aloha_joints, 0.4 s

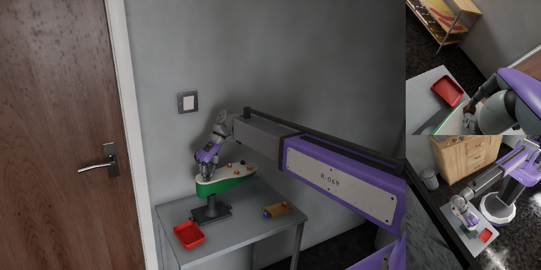R joints -1 86 217 36 -94 -103, 708 115 205, 1 0 -100, -25 97 -1, 0, tips 14 36 121, 16 64 122, 7 32 70, -8 29 64, -17 31 57. Torso joints 694. Base. Camera -53 488 755, 83 -39 -41, -43 -90 -2
[-0.016, 1.504, 0.217, 0.623, -1.645, -1.805, 0.00, 0.014, 0.036, 0.121, 0.016, 0.064, 0.122, 0.007, 0.032, 0.070, -0.008, 0.029, 0.064, -0.017, 0.031, 0.057, 0.694, 0.000, 0.000, 0.000]

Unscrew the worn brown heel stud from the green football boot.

[-0.046, 1.509, 0.254, 0.552, -1.849, -2.087, 0.00, 0.015, 0.035, 0.121, 0.016, 0.064, 0.122, 0.007, 0.032, 0.070, -0.009, 0.029, 0.064, -0.017, 0.031, 0.058, 0.694, 0.000, 0.000, 0.000]
